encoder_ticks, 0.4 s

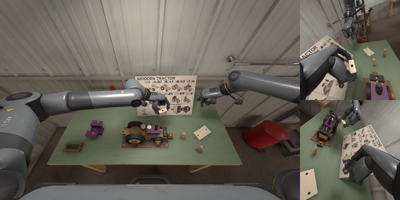R joints 61 90 -78 103 129 -46 -64, 522 -322 1013, 0 0 -100, 34 94 0, 0, tips 24 44 81, 23 47 124, 6 44 75, -13 40 67. L joints 61 51 -76 115 76 -34 19, 473 -69 1026, -22 -26 -94, -49 86 -12, 26, tips 17 -18 123, 26 -75 125, 6 -45 63, -14 -43 57. Torso joints 777. Base. Head 0 50. Camera 127 0 1528, 64 0 -77, 0 -100 0
2745,3068,1163,3218,3521,1526,1322,0,24,44,81,23,47,124,6,44,75,-13,40,67,2744,2624,1189,3358,2915,1663,2263,26,17,-18,123,26,-75,125,6,-45,63,-14,-43,57,777,0,0,2048,2049,2617

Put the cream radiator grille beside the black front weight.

2745,3068,1163,3218,3521,1526,1321,0,24,44,80,24,47,124,6,44,75,-13,40,67,2773,2557,1235,3246,3216,1531,1903,11,20,-38,119,24,-56,120,6,-45,63,-13,-42,57,777,0,0,2048,2049,2617
